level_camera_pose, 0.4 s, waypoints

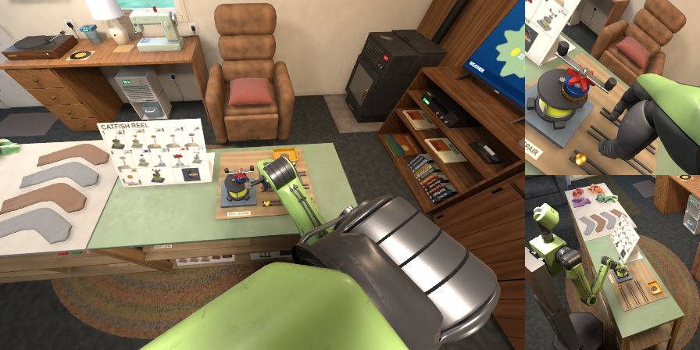R 4 576 359, -2 100 -2, -20 2 98, 20, tips 15 22 124, 15 71 125, 7 44 74, -10 40 66. Base. Head -31 56. Camera 759, 0 83 56, 100 0 0
R501644340498600498480502598020t500500500i500500500m500500500r500500500 B500500500 E500500

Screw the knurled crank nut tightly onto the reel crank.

R505678338500600500470500596020r500500499
